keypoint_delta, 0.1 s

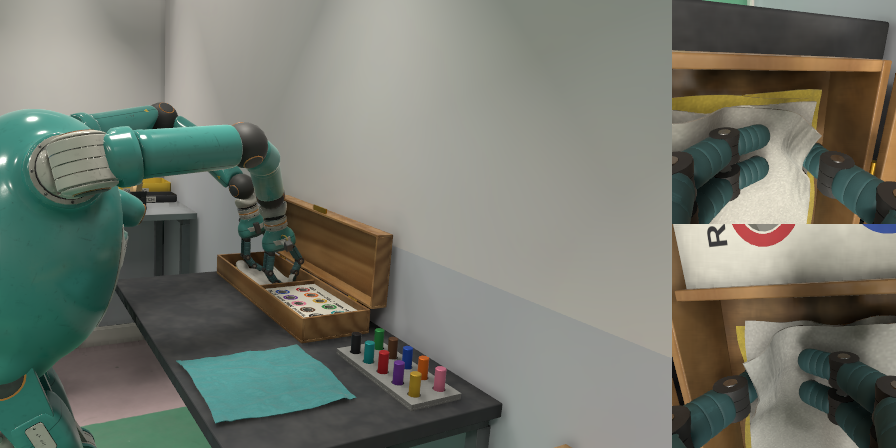R -105 466 1559, 20 97 12, -85 23 -47, 18, tips 0 -18 145, 12 17 146, -12 17 147. L -183 467 1719, 27 95 14, 84 -31 45, 19, tips 0 18 146, 12 -17 147, -12 -17 147. Base. Camera 508, 1 19 98, 100 -6 0

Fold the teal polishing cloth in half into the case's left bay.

R498500499510497505498502499t500497500i500503500m500503500 L498499498508497505497503499t500503500i500496500m500497500
